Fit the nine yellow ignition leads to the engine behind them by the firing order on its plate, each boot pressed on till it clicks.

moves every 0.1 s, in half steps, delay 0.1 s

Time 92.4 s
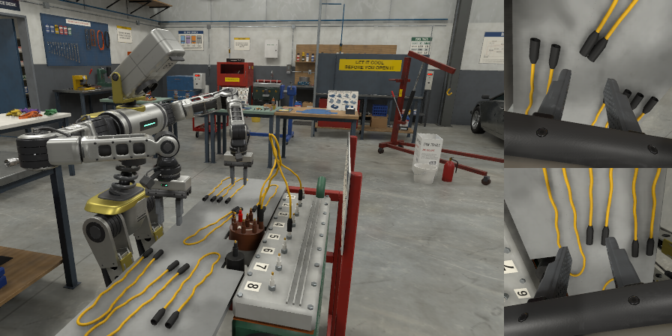C516 R448604473500600500401500516041e378549454 L489618599503599513402500521039e476536656

L490508501525526493509
L490510501526524491500
L491510498526524489509
L489512499524526489500
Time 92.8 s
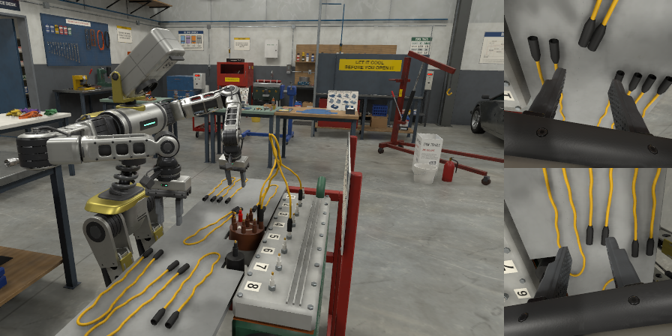C516 R448604473500600500401500516041e378549454 L487620599514594531408500540059e479535645

L490514501523526487509
L490520501523524485500
L491528498519522486500
L494540500514516492500
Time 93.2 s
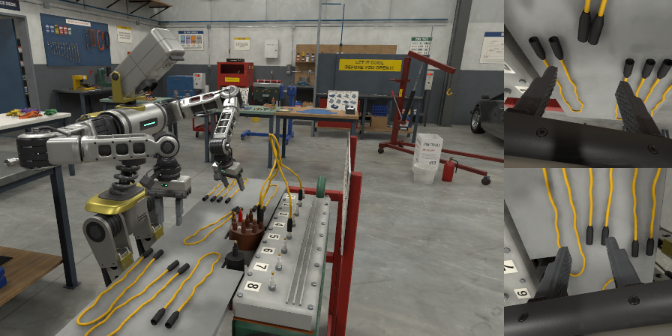C516 R448604473500600500401500516041e378549454 L485624599529586543417501556068e480536633

L496546499507508496500
L500532500
hold
hold
